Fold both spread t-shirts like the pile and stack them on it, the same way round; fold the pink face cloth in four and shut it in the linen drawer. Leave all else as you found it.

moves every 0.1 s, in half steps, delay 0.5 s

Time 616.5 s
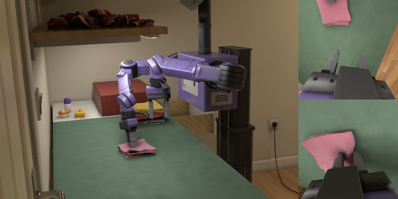C513 R476651672510597477461525589030e470574765 L507606634500600500599500511051e570556579

R503506496483500492500
R503506496483500492491
R500506498487500492500
R500506500493500495493
R500506500496500497493
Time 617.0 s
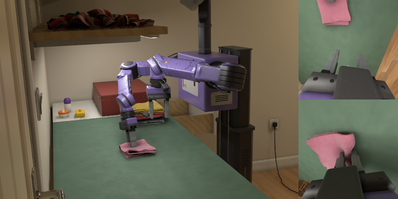C513 R476651671513594470462533586021e470576768 L507606634500600500599500511051e570556579

R500506500500500500494
R500506500502500500494
R500506502502500500494
hold
hold
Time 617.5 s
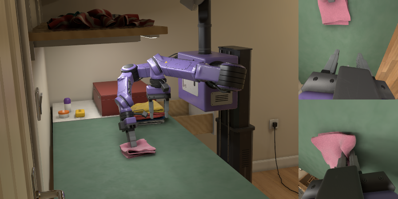C513 R476650670518590460464544582013e471580773 L507606634500600500599500511051e570556579

R500490498
R501472494
R503458490e497482494
R504448488
R505444491
R505442491
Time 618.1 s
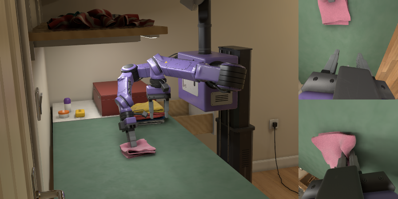C513 R477650670517590459464544582012e471580774 L507606634500600500599500511051e570556579

R505442493500500500500
R505440493502500500500e498472498
R507438495
R509436495502500500500
R509434495502500500500
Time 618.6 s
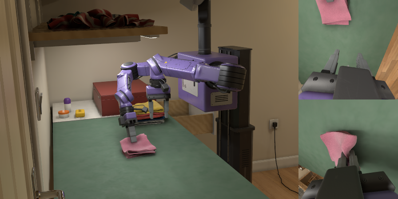C513 R477643669517590460464544582012e471576773 L507606634500600500599500511051e570556579

R509434495502500500500
R508436497504500501500e501468492
R508440499e502466498
R508444503504500501500e502472498
R505446509
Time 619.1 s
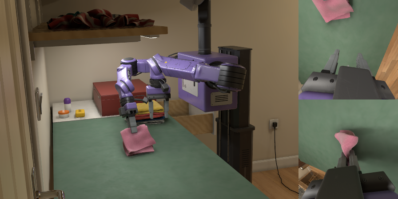C513 R478631667517590461463543583012e470570772 L507606634500600500599500511051e570556579

R506450517
R504452527504500501500
R503456535
R500458542504500503500
R500462544
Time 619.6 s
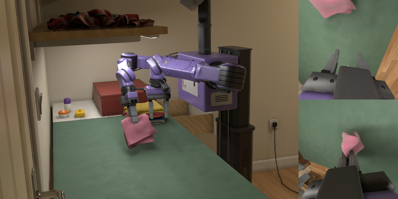C513 R480619667516591463464541584012e470562771 L507606634500600500599500511051e570556579

R500466544e509486538
R500478532502500500500
hold
hold
hold
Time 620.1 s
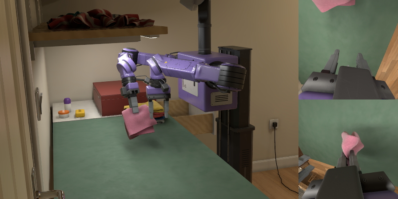C513 R480609673515592464463539585012e472555777 L507606634500600500599500511051e570556579

hold
hold
hold
hold
hold
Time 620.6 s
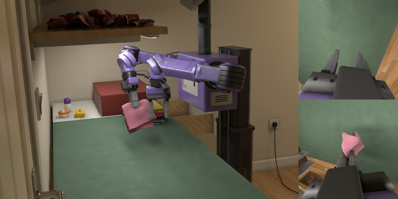C513 R480605678515592465463538585012e473554781 L507606634500600500599500511051e570556579

hold
hold
B498500500
B489500500
R502498500 B474500500
